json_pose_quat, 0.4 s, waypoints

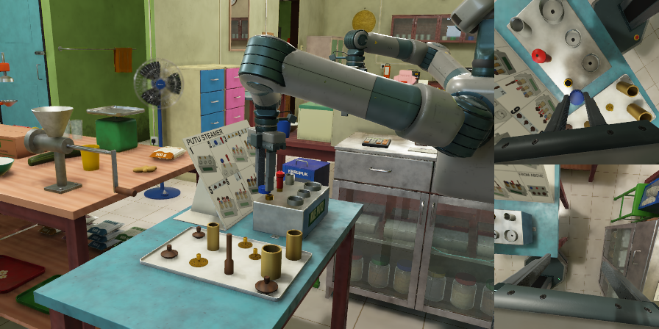R 505 -353 320, 0 0 -100, 0 -100 0, 128. L 576 176 153, -1 1 -100, -91 42 1, 35. Base. Camera -25 1260 550, 50 -82 -26, -85 -53 2
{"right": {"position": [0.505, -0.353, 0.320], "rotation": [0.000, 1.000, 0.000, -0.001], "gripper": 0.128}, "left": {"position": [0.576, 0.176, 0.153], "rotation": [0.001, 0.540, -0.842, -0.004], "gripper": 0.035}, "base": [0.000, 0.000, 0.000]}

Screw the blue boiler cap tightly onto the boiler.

{"left": {"position": [0.579, 0.137, 0.142], "rotation": [0.000, 0.652, -0.758, 0.001], "gripper": 0.025}}
